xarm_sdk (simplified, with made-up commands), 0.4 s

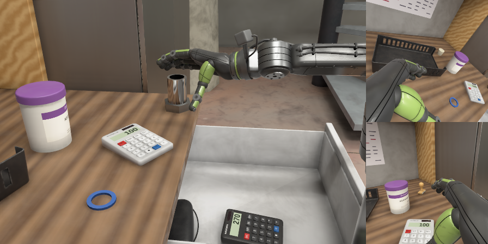R 415 -482 986, 72 31 -62, 64 -65 41, 96, tips 15 -28 114, 21 121 114, 4 122 115, -13 122 111, -29 119 90. L 509 45 1076, -18 -84 -51, -98 19 2, 96, tips 15 12 123, 21 -106 124, 4 -106 125, -13 -107 122, -28 -104 102. Camera 225 238 1260, 21 -87 -44, -97 -22 -2
right.set_servo_cartesian([414.8, -481.9, 986.3, 146.6, -41.7, 67.8])
right.set_gripper_position(850)
right.move_thumb(15.0, -28.0, 113.7)
right.move_index(20.9, 121.3, 114.0)
right.move_middle(4.1, 121.9, 115.3)
right.move_ring(-12.6, 122.5, 111.0)
right.move_little(-28.9, 118.8, 90.5)
left.set_servo_cartesian([509.2, 45.0, 1075.7, 178.1, -59.5, -99.6])
left.set_gripper_position(850)
left.move_thumb(15.0, 12.0, 123.1)
left.move_index(21.1, -105.6, 124.2)
left.move_middle(4.0, -106.2, 125.3)
left.move_ring(-12.6, -106.9, 121.5)
left.move_little(-28.2, -104.4, 102.2)

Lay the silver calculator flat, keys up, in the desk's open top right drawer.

right.set_servo_cartesian([440.8, -473.6, 957.9, 137.8, -30.4, 84.5])
right.move_thumb(15.1, -28.7, 113.4)
right.move_index(20.9, 121.5, 113.9)
right.move_middle(4.1, 121.9, 115.7)
right.move_ring(-12.6, 122.3, 111.1)
right.move_little(-28.9, 119.2, 91.1)
left.set_servo_cartesian([509.1, 45.0, 1075.8, 178.2, -59.6, -99.7])
